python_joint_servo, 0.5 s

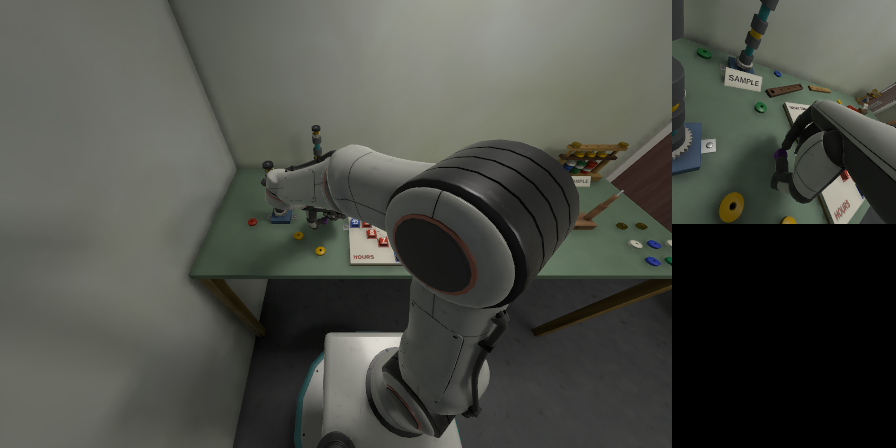R joints -38 8 118 -66 66 89, 529 194 814, 2 -2 -100, 76 -65 3, 5, tips 24 46 155, 26 84 157, 9 62 99, -14 58 88, -31 56 80. Torso joints 348. Base. Head 0 50. Camera 18 157 1410, 64 0 -77, 0 -100 0
arm.servo_j([-0.660, 0.138, 2.066, -1.147, 1.148, 1.557])
arm.gripper.move(0.005)
arm.move_thumb(0.024, 0.046, 0.155)
arm.move_index(0.026, 0.084, 0.157)
arm.move_middle(0.009, 0.062, 0.099)
arm.move_ring(-0.014, 0.058, 0.088)
arm.move_little(-0.031, 0.056, 0.080)
torso.move(0.348)
base.move(0.000, 0.000, 0.000)
head.move(-0.001, 0.873)

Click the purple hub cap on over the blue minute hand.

arm.servo_j([-0.505, 0.027, 2.059, -1.143, 1.338, 1.478])
arm.gripper.move(0.000)
arm.move_thumb(0.026, 0.056, 0.151)
arm.move_index(0.027, 0.075, 0.153)
arm.move_middle(0.009, 0.062, 0.096)
arm.move_ring(-0.014, 0.059, 0.086)
arm.move_little(-0.030, 0.057, 0.077)
head.move(0.002, 0.874)
